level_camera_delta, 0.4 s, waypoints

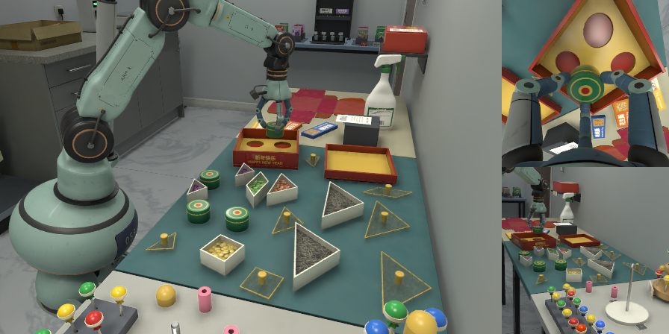R 77 426 1169, -1 100 -1, -16 0 99, 52, tips 0 -34 146, 29 16 146, -30 17 146. Base. Camera 537, 0 44 90, 100 0 0

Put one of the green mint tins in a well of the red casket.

R529511553501501499485t500507498i491495497m509495497
